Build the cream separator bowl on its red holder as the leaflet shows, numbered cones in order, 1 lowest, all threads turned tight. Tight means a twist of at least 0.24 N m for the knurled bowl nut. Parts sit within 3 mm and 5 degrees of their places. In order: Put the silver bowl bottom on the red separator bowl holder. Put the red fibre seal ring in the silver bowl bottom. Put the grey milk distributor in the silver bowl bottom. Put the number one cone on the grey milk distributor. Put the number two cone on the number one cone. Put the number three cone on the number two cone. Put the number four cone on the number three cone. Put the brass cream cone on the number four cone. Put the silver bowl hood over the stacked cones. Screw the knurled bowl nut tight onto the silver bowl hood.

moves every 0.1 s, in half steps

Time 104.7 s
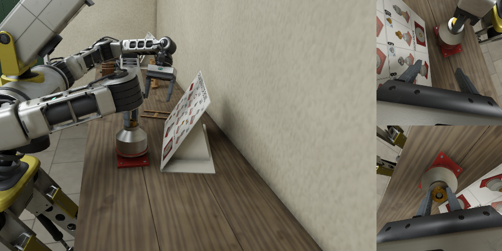C524 R456608486500600500545500590035e465555415 L475596520487588454404500529083e414559567

R500500500500592500500
R500500500500608500500
R500500500500608500500
R500500500500610500500
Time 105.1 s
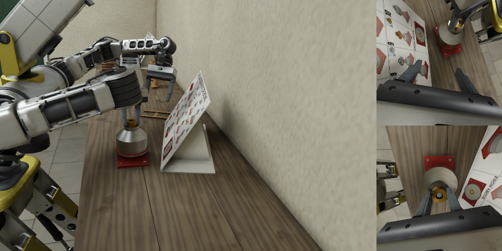C524 R456608486500600500593500536035e464553415 L475596520487588454404500529083e414559567

R498500499500610500500
R498500499501610498500
R498500499500610500500
R500500500500610500500
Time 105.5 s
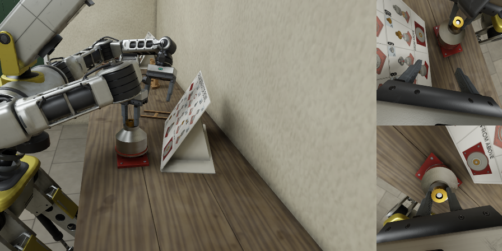C524 R456608486500600500589500455035e463549414 L475596520487588454404500529083e414559567

R498500499500610500500
R498500499498610499500
R498500499498610499500
R500500500500610500500
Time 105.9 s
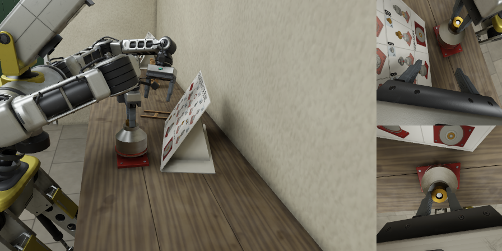C524 R456608486500600500528500404035e461545415 L475596520487588454404500529083e414559567

R500500500500610500500e483470504
R500500500500612500500
R500500500498608499500
R500500500500496500500
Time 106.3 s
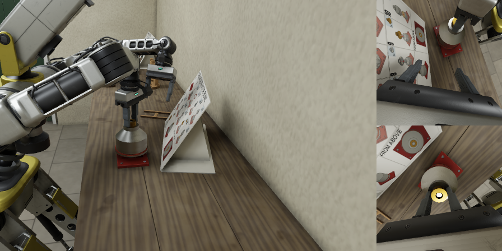C524 R456608486500600500450500413036e457539415 L475596520487588454404500529083e414560567

hold
hold
hold
hold
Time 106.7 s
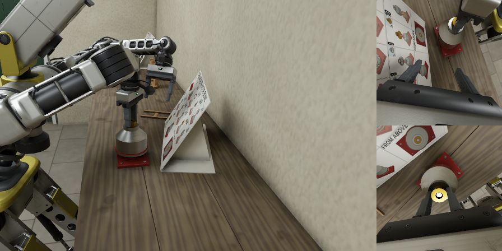C524 R456608486500600500469500405035e459540415 L475596520487588454404501529083e414559567

R500500500500528500500
R500500500500552500500
R500500500500540500500
hold
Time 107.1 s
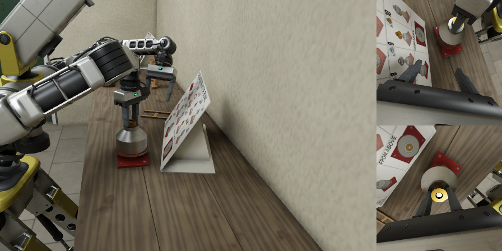C524 R456608486500600500447500415036e458539415 L475596520487588454404500529083e414560567

R501500498500504500500
hold
R500500500500506500500
R500500500500530500500
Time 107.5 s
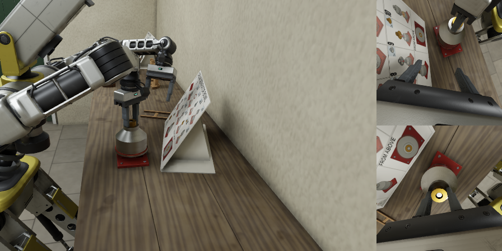C524 R456608486500600500443500418036e458539415 L475596520487588454404500529083e414560567

R500500500500552500500
R500500500500538500500
R500500500500514500500
hold
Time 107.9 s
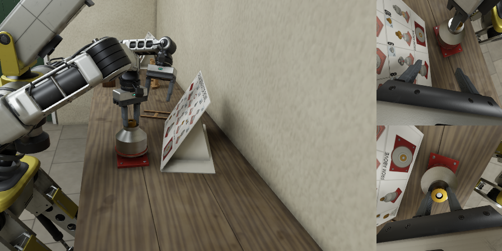C524 R456608486500600500427500432035e456537416 L475596520487588454404500529083e414560567

hold
R500500500500530500500
R500500500500554500500
R500500500500542500500
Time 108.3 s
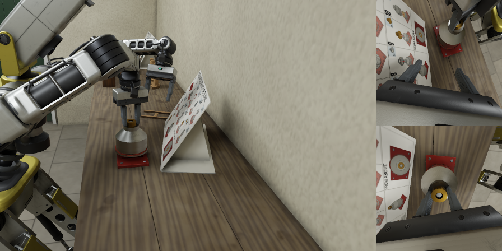C524 R456609486500600500413500450036e455536416 L475596520487588454404500529083e414560567

hold
R500500500500504500500
hold
R500500500500506500500
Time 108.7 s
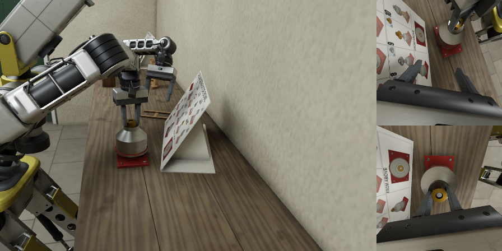C524 R456609486500600500411500454036e455535416 L475596520487588454404500529083e414560567

R500500500500530500500
R500500500500550500500
R500500500500538500500
R501500498500514500500
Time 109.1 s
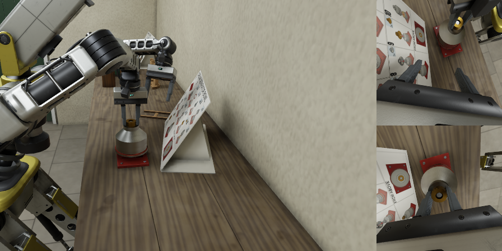C524 R456609486500600500403500477035e453533417 L475596520487588454404500529083e414560567

hold
R500500500500502500500
hold
R500500500500494500511
R500500500500458500500
R500500500500416500500
